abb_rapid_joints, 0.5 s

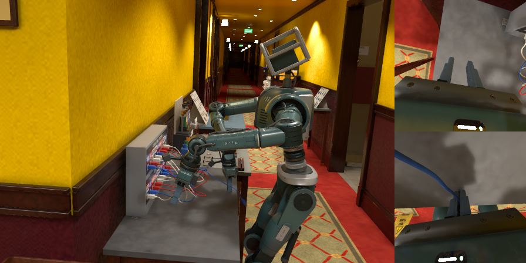R joints 81 3 -120 105 77 -64 96, 265 29 13, -9 -2 -100, 20 -98 0, 3. L joints 65 86 -75 87 89 -61 1, 455 556 159, 34 0 -94, 1 -100 0, 29. Torso joints 442. Base. Camera 283 1740 645, 9 -98 -20, -99 -10 4
T_ROB_R: MoveAbsJ [80.5,2.7,-119.7,105.2,77.0,-63.6,95.5], vmax, fine, tool0;
T_ROB_R: g_MoveTo 2.5;
T_ROB_L: MoveAbsJ [65.3,86.2,-74.8,86.5,89.0,-60.6,0.5], vmax, fine, tool0;
T_ROB_L: g_MoveTo 28.8;
Set_torso [442.2];
Set_base [0.0,0.0,0.0];

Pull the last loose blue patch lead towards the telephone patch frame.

T_ROB_R: MoveAbsJ [83.7,5.2,-118.9,108.6,76.9,-64.5,93.6], vmax, fine, tool0;
T_ROB_R: g_MoveTo 0.0;
Set_base [0.2,0.1,0.0];
